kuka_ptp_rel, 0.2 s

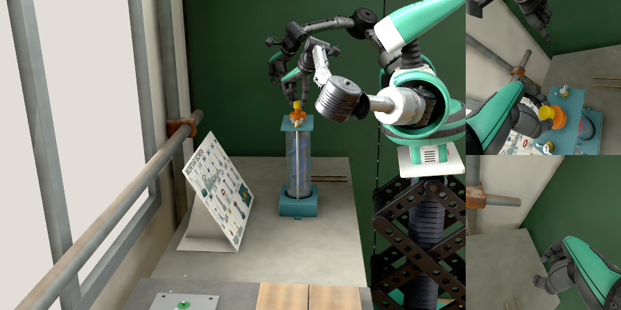R joints 148 38 -122 103 91 -92 100, 519 -201 400, 1 0 -100, 68 -73 0, 16, tips 15 25 125, 15 69 125, 6 44 74, -10 40 66, -21 39 59. L joints 114 49 -77 124 90 -75 40, 407 38 381, 1 -1 -100, -77 64 -1, 21, tips 16 -28 125, 24 -64 125, 6 -65 125, -10 -43 56, -22 -42 51. Torso joints 240. Base. Camera 165 1783 795, 25 -91 -32, -97 -25 -5

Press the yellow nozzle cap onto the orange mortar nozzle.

R: PTP_REL {A1 -0.04, A2 0.08, A3 -0.06, A4 0.25, A5 -0.06, A6 0.06, A7 0.18}
R: GRIP(15.9)
L: PTP_REL {A1 0.99, A2 -0.02, A3 -0.39, A4 -0.26, A5 0.77, A6 0.05, A7 -0.10}
L: GRIP(6.5)
SET_torso({t1 1.1})
